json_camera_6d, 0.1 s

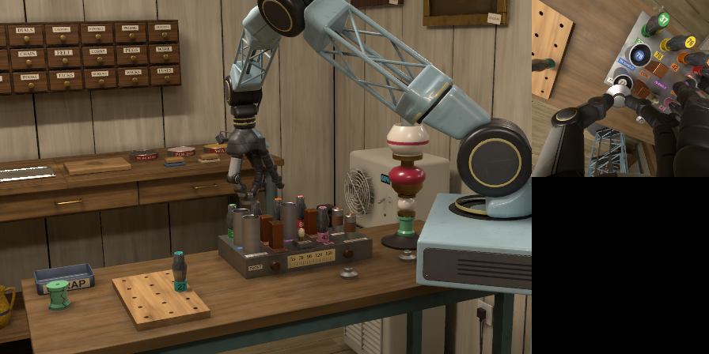R -47 36 1874, 6 97 24, 64 -22 73, 16, tips 0 -23 175, 30 95 176, 0 17 177, -30 101 174. Base. Camera 669, -3 -98 -21
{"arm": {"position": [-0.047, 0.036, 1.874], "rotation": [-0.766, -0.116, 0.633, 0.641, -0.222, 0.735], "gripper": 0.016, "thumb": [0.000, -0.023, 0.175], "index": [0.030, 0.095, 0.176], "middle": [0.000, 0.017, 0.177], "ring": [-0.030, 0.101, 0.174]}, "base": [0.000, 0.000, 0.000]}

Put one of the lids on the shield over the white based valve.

{"arm": {"position": [-0.044, 0.053, 1.890], "rotation": [-0.731, -0.137, 0.668, 0.680, -0.217, 0.700], "gripper": 0.002, "thumb": [0.000, -0.009, 0.170], "index": [0.030, 0.095, 0.176], "middle": [0.000, -0.003, 0.169], "ring": [-0.030, 0.108, 0.170]}, "base": [0.000, 0.000, 0.000]}
